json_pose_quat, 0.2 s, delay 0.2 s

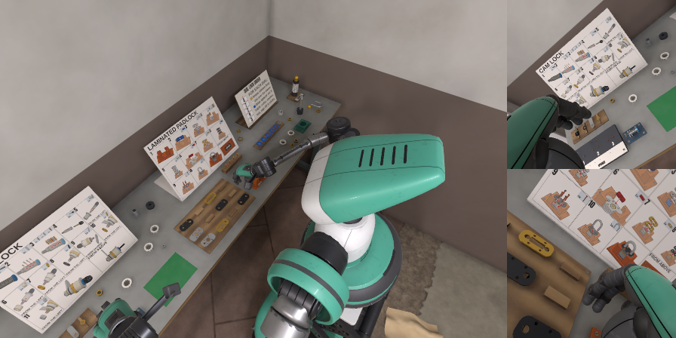R 495 -143 79, 4 -3 -100, 100 -3 4, 40, tips 14 20 125, 24 75 126, 6 74 126, -10 40 66, -22 39 60. L 328 498 381, 0 0 -100, -100 0 0, 96, tips 15 12 123, 21 -106 124, 4 -106 125, -13 -107 122, -28 -104 102. Base. Camera 12 469 1127, 37 -52 -77, -82 -57 0
{"right": {"position": [0.495, -0.143, 0.079], "rotation": [0.023, 0.718, 0.696, 0.005], "gripper": 0.040, "thumb": [0.014, 0.020, 0.125], "index": [0.024, 0.075, 0.126], "middle": [0.006, 0.074, 0.126], "ring": [-0.010, 0.040, 0.066], "little": [-0.022, 0.039, 0.060]}, "left": {"position": [0.328, 0.498, 0.381], "rotation": [0.000, -0.707, 0.707, 0.001], "gripper": 0.096, "thumb": [0.015, 0.012, 0.123], "index": [0.021, -0.106, 0.124], "middle": [0.004, -0.106, 0.125], "ring": [-0.013, -0.107, 0.122], "little": [-0.028, -0.104, 0.102]}, "base": [0.000, 0.000, 0.000]}

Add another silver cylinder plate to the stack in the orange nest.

{"right": {"position": [0.490, -0.047, 0.074], "rotation": [0.019, 0.726, 0.687, 0.007], "thumb": [0.014, 0.019, 0.125], "little": [-0.021, 0.039, 0.060]}}
